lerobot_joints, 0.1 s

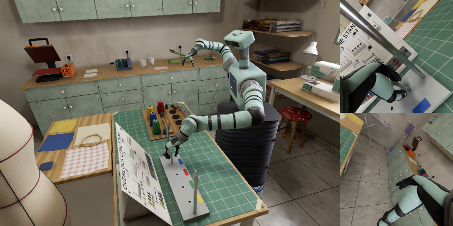R joints 135 116 -103 128 -129 103 -150, 400 -399 1142, 0 -1 -100, 91 -42 0, 81, tips 13 -10 103, 18 89 104, 3 90 105. L joints 35 90 -33 87 88 -58 49, 529 545 935, 0 0 -100, -95 -32 0, 23, tips 12 -21 104, 19 -56 105, 6 -58 105. Torso joints 230. Base. Camera 488 1316 1607, 5 -88 -48, -100 -3 -4
{"right_j1.pos": 135.2, "right_j2.pos": 115.8, "right_j3.pos": -102.6, "right_j4.pos": 128.3, "right_j5.pos": -129.4, "right_j6.pos": 102.6, "right_j7.pos": -150.0, "right_grip.pos": 100, "right_thumb_x.pos": 12.6, "right_thumb_y.pos": -10.3, "right_thumb_z.pos": 103.3, "right_index_x.pos": 17.8, "right_index_y.pos": 89.0, "right_index_z.pos": 104.3, "right_middle_x.pos": 3.4, "right_middle_y.pos": 89.6, "right_middle_z.pos": 105.3, "left_j1.pos": 35.0, "left_j2.pos": 90.0, "left_j3.pos": -33.0, "left_j4.pos": 86.9, "left_j5.pos": 87.6, "left_j6.pos": -58.0, "left_j7.pos": 49.2, "left_grip.pos": 29, "left_thumb_x.pos": 12.4, "left_thumb_y.pos": -20.7, "left_thumb_z.pos": 104.2, "left_index_x.pos": 19.4, "left_index_y.pos": -55.9, "left_index_z.pos": 105.1, "left_middle_x.pos": 5.7, "left_middle_y.pos": -57.7, "left_middle_z.pos": 105.2, "t1.pos": 229.6, "forward.pos": 0.0, "left.pos": 0.0, "turn_left.pos": 0.0}

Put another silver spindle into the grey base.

{"right_j1.pos": 135.2, "right_j2.pos": 115.8, "right_j3.pos": -102.6, "right_j4.pos": 128.3, "right_j5.pos": -129.4, "right_j6.pos": 102.6, "right_j7.pos": -150.0, "right_grip.pos": 100, "right_thumb_x.pos": 12.6, "right_thumb_y.pos": -10.3, "right_thumb_z.pos": 103.3, "right_index_x.pos": 17.8, "right_index_y.pos": 89.0, "right_index_z.pos": 104.3, "right_middle_x.pos": 3.4, "right_middle_y.pos": 89.6, "right_middle_z.pos": 105.3, "left_j1.pos": 35.4, "left_j2.pos": 90.5, "left_j3.pos": -32.8, "left_j4.pos": 87.2, "left_j5.pos": 88.4, "left_j6.pos": -58.6, "left_j7.pos": 49.2, "left_grip.pos": 30, "left_thumb_x.pos": 12.7, "left_thumb_y.pos": -19.9, "left_thumb_z.pos": 104.2, "left_index_x.pos": 19.6, "left_index_y.pos": -57.5, "left_index_z.pos": 105.0, "left_middle_x.pos": 5.7, "left_middle_y.pos": -57.5, "left_middle_z.pos": 105.2, "t1.pos": 229.6, "forward.pos": -0.1, "left.pos": -0.1, "turn_left.pos": 0.0}
